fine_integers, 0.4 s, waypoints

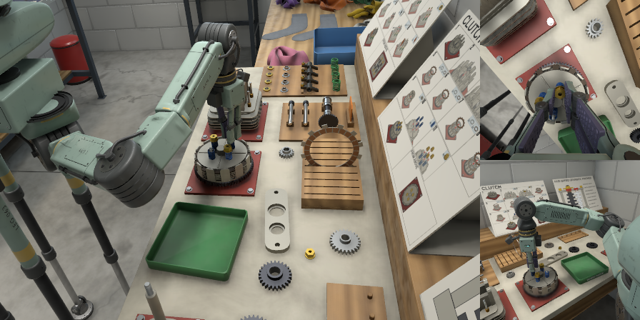R 619 121 116, 0 0 -100, 86 -51 0, 16. Base. Camera 831 -716 691, -18 77 -61, 98 16 -9
61943,12074,11598,27333,15473,-65,1600,0,0,0

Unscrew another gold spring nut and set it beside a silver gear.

62029,12115,11597,27772,14674,-63,0,5,2,1
